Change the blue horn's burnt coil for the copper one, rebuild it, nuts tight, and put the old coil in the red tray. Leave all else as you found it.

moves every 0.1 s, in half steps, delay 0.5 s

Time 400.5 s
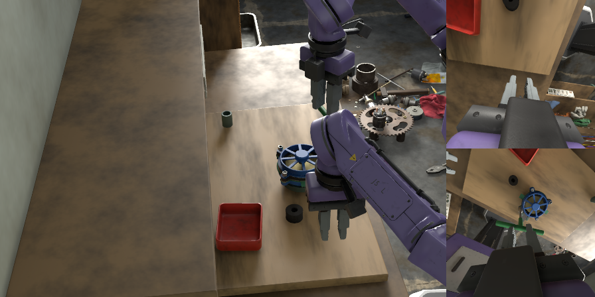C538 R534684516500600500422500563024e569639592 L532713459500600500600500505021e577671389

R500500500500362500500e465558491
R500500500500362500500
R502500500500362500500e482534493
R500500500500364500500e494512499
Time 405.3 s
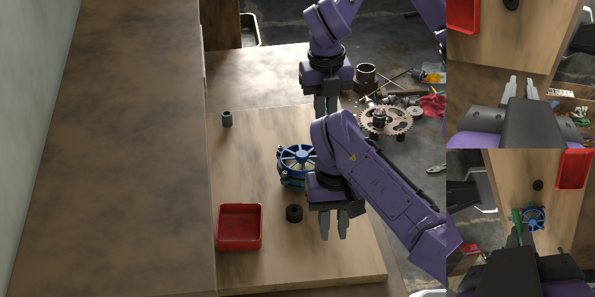C538 R534692516500600500401500488011e577631588 L532713459500600500600500505021e577671389

R498500500500638502500e504500501
R498500502498638500500e504498501
R498500500500638500500e504498499
R500500500500638502500e506496499
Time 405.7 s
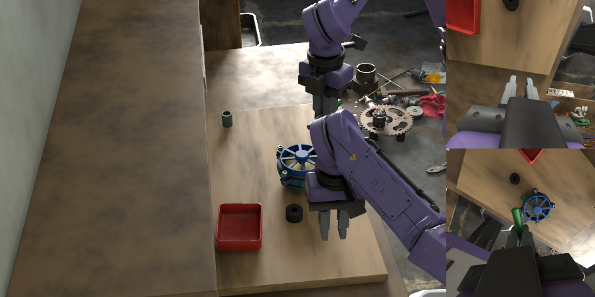C538 R534692516501600500431501573011e586623581 L532713459500600500600500505021e577671389

R500500498500638502500e500500502
R498500500500638502500e502500502
R498500500500630500500e512494489
R498500500500592500500
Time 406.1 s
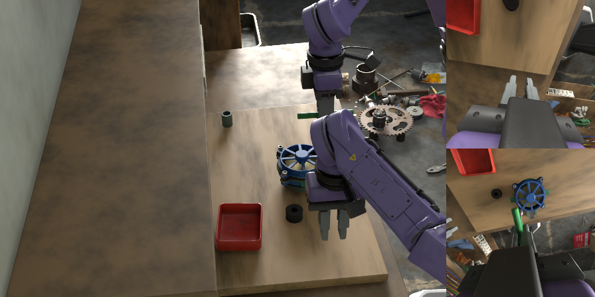C538 R534692516501600500508500600011e587622579 L532713459500600500600500505021e577671389

R500500500500548502500
hold
hold
R498500500
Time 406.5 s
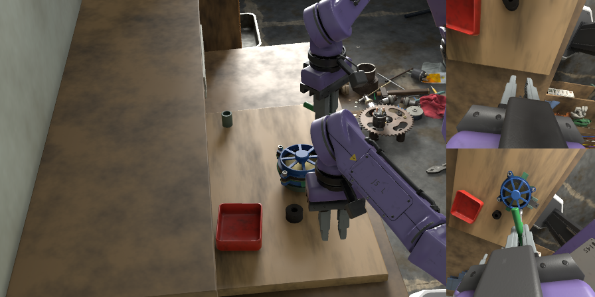C538 R534692516501600500579500561011e588622579 L532713459500600500600500505021e577671389

hold
hold
R498500500500500502513
hold
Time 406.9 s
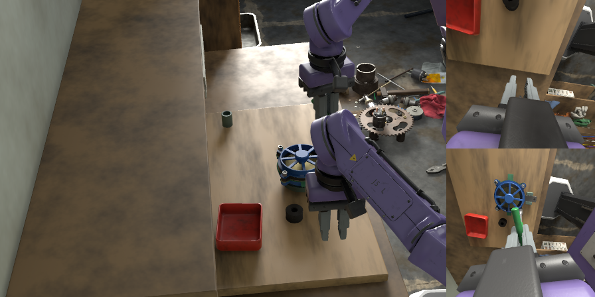C538 R534692516500600500594500534011e590621577 L532713459500600500600500505021e577671389

hold
hold
R502484500
R502456498
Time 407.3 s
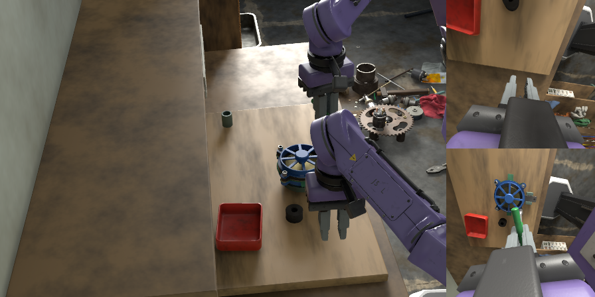C538 R534692516501600500594499534011e590621577 L532713459500600500600500505021e577671389

R500444498500474500500e498502511
R500460498500430500500e475514529
R500484500500388498500e452528544
R498498502500368500500e444536546
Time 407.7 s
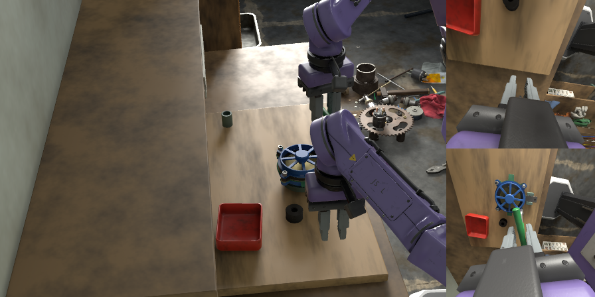C538 R534692516500600500594500534024e590621577 L532713459500600500600500505021e577671389

R498500502500362500500
R500500500500362500500e445542540
R502500500500362500500
R502500500500362500500e447548529
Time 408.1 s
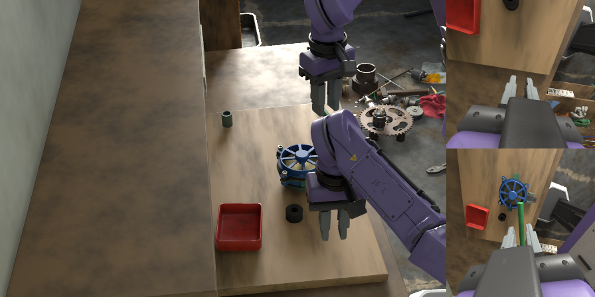C538 R534684516500600500584500555024e590621579 L532713459500600500600500505021e577671389

R500502500500362500500
R500502500500362500500e449554520
R500500500500364500500
R500500500500364500500e452556514
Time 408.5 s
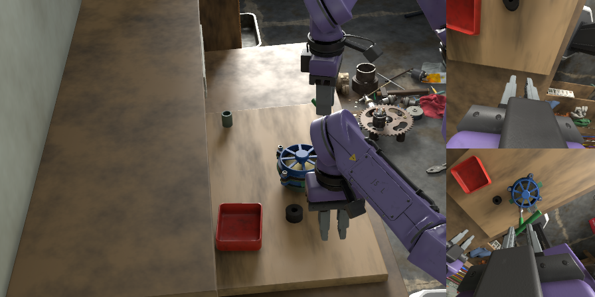C538 R534684516500600500516500599024e580628586 L532713459500600500600500505021e577671389

R500500502500364500500
R500500500500362500500e456558505
R500500500500362500500
R502500500500362500500e461558498
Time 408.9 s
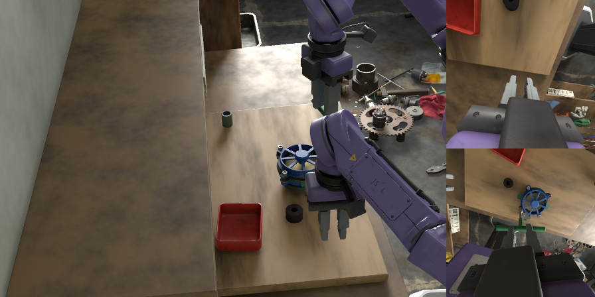C538 R534684516500600500437500578024e571636591 L532713459500600500600500505021e577671389

R500502500500362500500
R500502500500362500500e464560491
R500502500500362500500
R500500500500362500500e480538492
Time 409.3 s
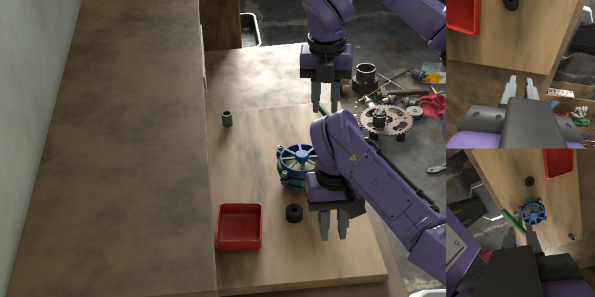C538 R534684516500600500400500506024e564645593 L532713459500600500600500505021e577671389

R500500500500362500500e489522496
R500500500500364500500e498504498
R502500500500364500500e500500500
R502500500498362500500e500500502
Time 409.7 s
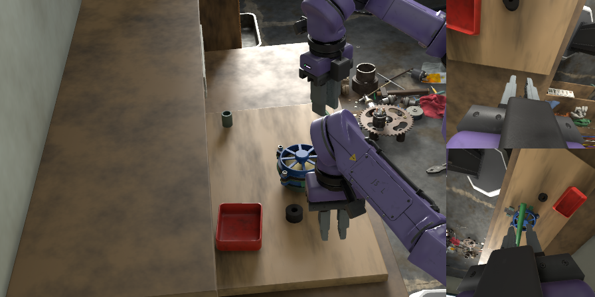C538 R534684516500600500429500430024e557655592 L532713459500600500600500505021e577671389

R500498500498362500500e498504502
R500498500498362500500e500500502
R500500500500362502500e500502500
R500500500500362500500e500500500
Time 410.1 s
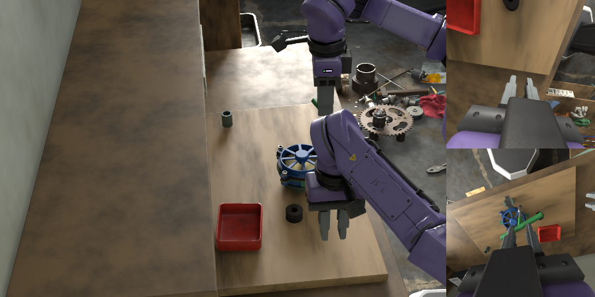C538 R534684516500600500505500400024e554661591 L532713459500600500600500505021e577671389

R500500500500362500500e498506498
R500500500500362500500
R502516500500386500500
R500544500500430500500
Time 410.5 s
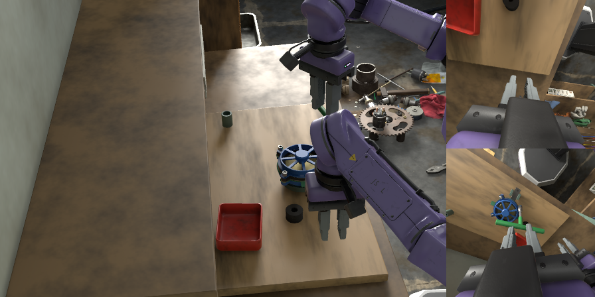C538 R534684516500600500577500436024e554661591 L532713459500600500600500505021e577671389

R500554500
R500540500
hold
R502502500
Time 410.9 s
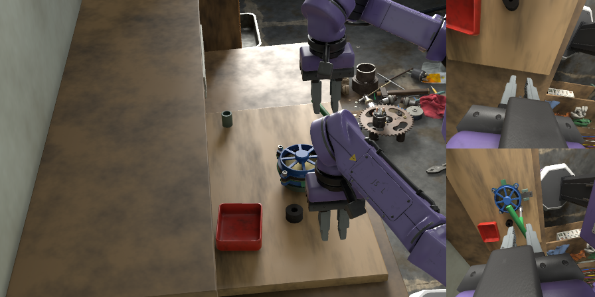C538 R534684516500600500599500514024e554662591 L532713459500600500600500505021e577671389

hold
hold
hold
hold
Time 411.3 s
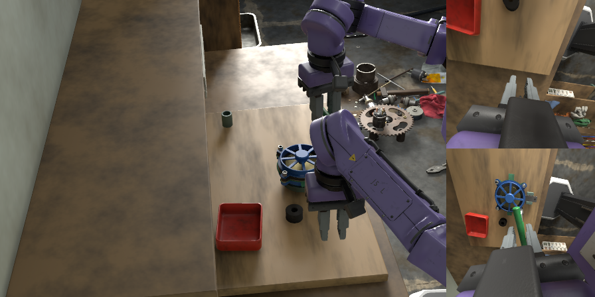C538 R534692516500600500594500534024e551670591 L532713459500600500600500505021e577671389

R498500502
hold
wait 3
R500500500500500500476
hold
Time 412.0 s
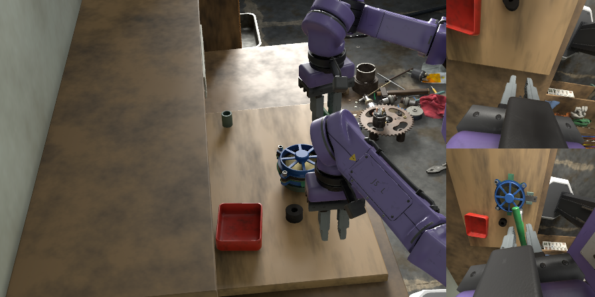C538 R534692516500600500594500534024e551671591 L532713459500600500600500505021e577671389

hold
hold
R500500500500524500500
R500500500500570500500
R500500500500610500500
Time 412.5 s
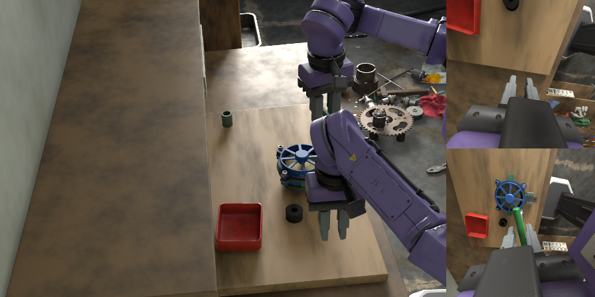C538 R534692516500600500594500534022e551671591 L532713459500600500600500505021e577671389

R500500500500632500500
R500500498500636502500
R500500498500638502500e529442511
R498500498500638502500
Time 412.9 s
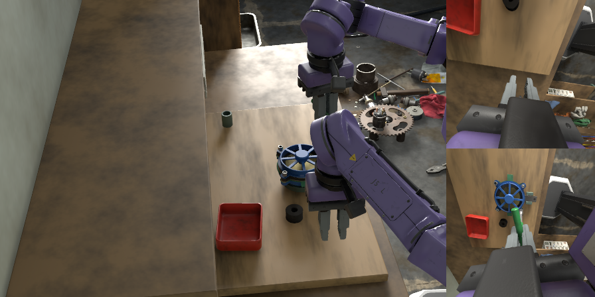C538 R534692516500600500596500527011e551670591 L532713459500600500600500505021e577671389

R498500500500638500500
R498500500500638500500e535442501
R498500500500638502500
R498500500500638502500
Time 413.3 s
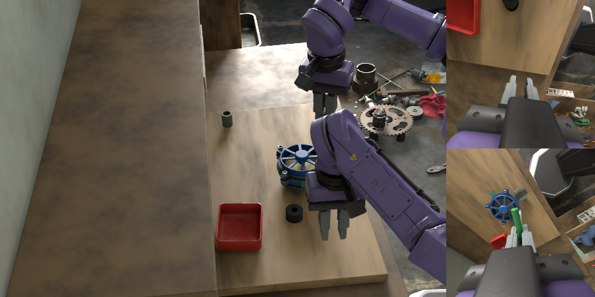C538 R534692516500600500588500452011e555661594 L532713459500600500600500505021e577671389

R498500500500638502500e539446490
R498500500500638502500
R498500500502638502500
R498500500502638502500e544448477
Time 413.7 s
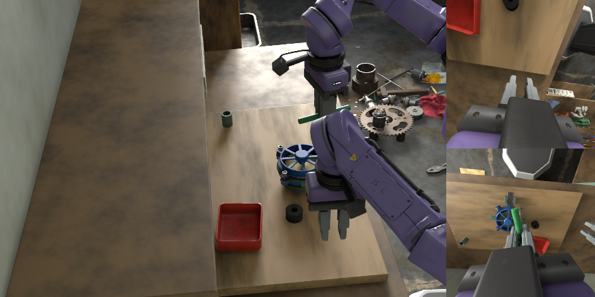C538 R534692516501600500523500403011e561650595 L532713459500600500600500505021e577671389

R500500498502636502500
R500500500502636502500
R498500500500638502500
R498500500500638502500e552454463
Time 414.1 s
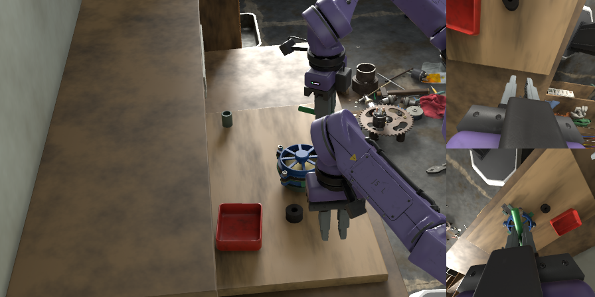C538 R534692516501600500443500418011e568641593 L532713459500600500600500505021e577671389

R498500500500638502500
R498500498500638502500e548464456
R498500498500638502500e538474466
R498500498500638502500e521486482
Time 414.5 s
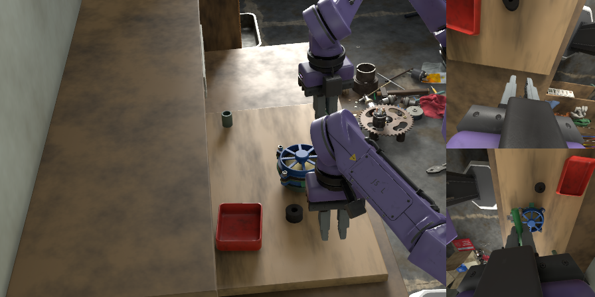C538 R534692516501600500401501487011e576631588 L532713459500600500600500505021e577671389

R498500500500638502500e509494494
R498500500500638502500e506498499
R498500500500638502500e501502504
R498500498500638502500e499502504
